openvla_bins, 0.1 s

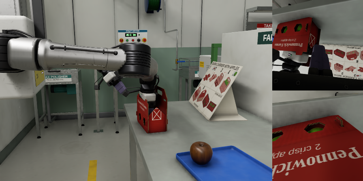R 49 102 1105, -3 95 31, -24 -31 92, 64. L -69 -3 1191, 62 78 -8, 33 -17 93, 0. Base. Camera 1209, -2 -98 -18

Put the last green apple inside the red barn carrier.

128 128 128 128 128 128 215 128 128 128 128 128 128 1 128 128 128
